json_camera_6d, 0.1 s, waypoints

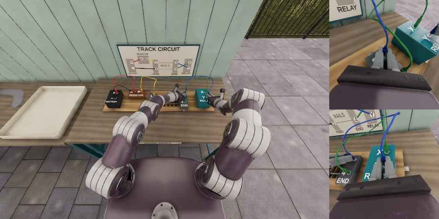R 342 -108 885, -16 -48 86, 98 -15 10, 12. L 165 -132 959, 68 -24 69, 66 62 -44, 12. Base. Camera 776, 0 -59 -81
{"right": {"position": [0.342, -0.108, 0.885], "rotation": [-0.076, -0.866, -0.494, 0.984, -0.146, 0.104], "gripper": 0.012}, "left": {"position": [0.165, -0.132, 0.959], "rotation": [0.319, -0.749, -0.581, 0.655, 0.617, -0.436], "gripper": 0.012}, "base": [0.000, 0.000, 0.000]}

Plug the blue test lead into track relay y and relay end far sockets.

{"right": {"position": [0.342, -0.103, 0.889], "rotation": [-0.077, -0.870, -0.486, 0.984, -0.145, 0.103], "gripper": 0.000}, "left": {"position": [0.165, -0.128, 0.965], "rotation": [0.329, -0.755, -0.568, 0.658, 0.614, -0.436], "gripper": 0.000}, "base": [0.000, -0.001, 0.000]}
